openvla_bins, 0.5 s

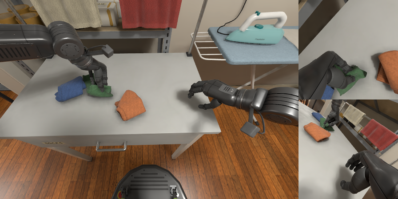R 183 4 455, -27 30 91, -66 -75 5, 40, tips 15 19 125, 21 74 125, 4 75 125, -13 75 122, -27 77 109. L -200 -55 507, -2 82 58, -8 58 -81, 5, tips 18 -32 126, 22 -52 126, 7 -51 126, -12 -47 121, -27 -49 110. Base. Head 0 46. Camera 1254, 0 -57 -82

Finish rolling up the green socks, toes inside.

128 128 128 128 128 128 107 128 128 128 128 128 128 128 128 128 128 128 128 128 128 128 125 118 131 85 115 113 0 128 128 128 128 128 128 128 128 128 128 128 128 128 128 128 128 128 128 128 128
